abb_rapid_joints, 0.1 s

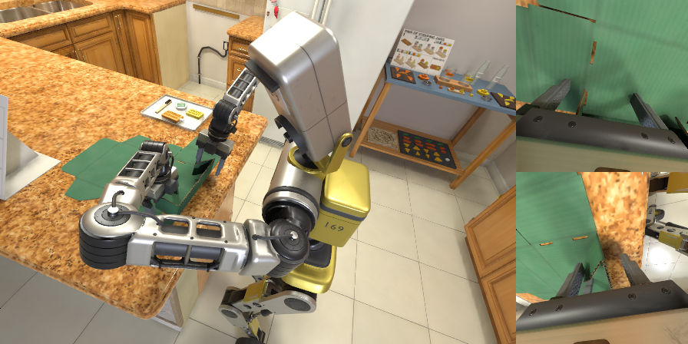R joints 122 43 -119 132 -83 55 -4, 344 -91 57, 15 25 -96, -99 5 -15, 67. L joints 104 26 -109 102 -80 75 -110, 418 73 15, 1 0 -100, -6 -100 0, 109. Torso joints 391. Base. Camera 77 496 677, 11 -71 -69, -95 -28 13
T_ROB_R: MoveAbsJ [122.2,42.7,-118.5,131.5,-83.1,55.3,-4.0], vmax, fine, tool0;
T_ROB_R: g_MoveTo 66.5;
T_ROB_L: MoveAbsJ [104.2,25.8,-108.7,102.4,-80.0,75.4,-110.1], vmax, fine, tool0;
T_ROB_L: g_MoveTo 109.3;
Set_torso [390.8];
Set_base [0.0,0.0,0.0];

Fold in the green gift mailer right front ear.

T_ROB_R: MoveAbsJ [122.1,42.6,-118.4,131.0,-82.6,55.3,-4.7], vmax, fine, tool0;
T_ROB_L: MoveAbsJ [102.5,25.1,-110.0,101.7,-81.2,74.2,-109.8], vmax, fine, tool0;
T_ROB_L: g_MoveTo 109.9;
Set_torso [389.4];
